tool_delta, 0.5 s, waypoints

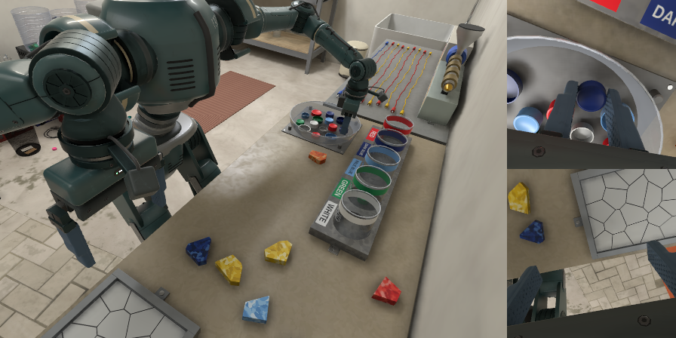R -148 329 266, 0 100 0, -52 0 -85, 110. L 354 544 900, 0 100 0, -39 0 -92, 29. Base. Camera 585, 5 64 77, 100 -7 0

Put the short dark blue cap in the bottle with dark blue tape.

L518512435500499508497 B500500500
